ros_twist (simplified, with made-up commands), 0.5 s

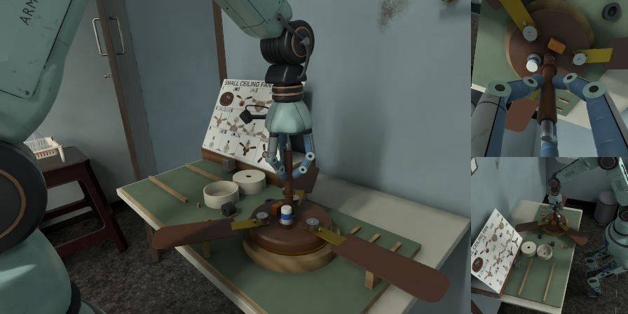R 426 -117 947, -1 0 -100, 96 -27 -1, 12, tips 0 -16 146, 11 6 146, -12 7 146. Base. Camera -77 -395 1198, 72 60 -35, 62 -78 -8

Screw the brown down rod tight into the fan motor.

twist: {linear: {x: 0.000, y: -0.002, z: 0.000}, angular: {x: -0.02, y: -0.01, z: -2.04}}
gripper: {position: 0.000}
thumb: {thumb_x: 0.000, thumb_y: 0.000, thumb_z: 0.000}
index: {index_x: 0.000, index_y: 0.000, index_z: 0.000}
middle: {middle_x: 0.000, middle_y: 0.000, middle_z: 0.000}
cmd_vel: {linear: {x: 0.000, y: 0.000}, angular: {z: 0.000}}
